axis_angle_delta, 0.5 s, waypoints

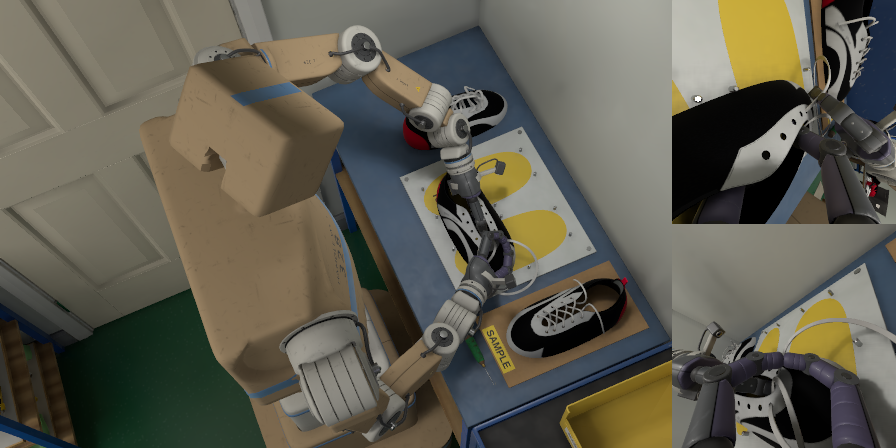R 448 -10 61, 78 57 -26, 19 -61 -77, 0, tips 0 -7 130, 0 6 131. L 418 34 38, 1 -73 -68, -16 -68 72, 0, tips 0 7 147, 0 -8 148. Base. Camera 51 -580 1660, 5 43 -90, 92 -37 -12

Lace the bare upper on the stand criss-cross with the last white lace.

right position: 0.0 0.0 0.0; rotation: -0.94 0.22 -0.24 0.1; gripper: 0.1; thumb: 0.0 0.6 -0.4; index: 0.0 -1.0 -0.6
left position: -0.1 0.0 -0.1; rotation: 0.98 0.16 0.06 0.1; thumb: 0.0 -1.5 -0.6; index: 0.0 2.0 -1.0
base: 0.0 0.0 0.0
